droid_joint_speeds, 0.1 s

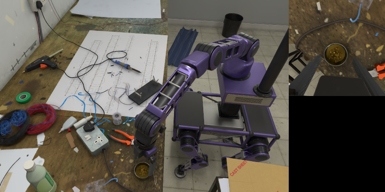R joints -49 67 13 41 -14 69 12, 438 572 65, 6 6 -100, 73 -68 0, 79. Torso joints 82. Camera 380 970 860, 9 -69 -72, -99 -13 0

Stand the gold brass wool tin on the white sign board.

[-0.04, 0.22, -0.01, -0.23, -0.01, 0.01, -0.01, 0.02, -0.001]
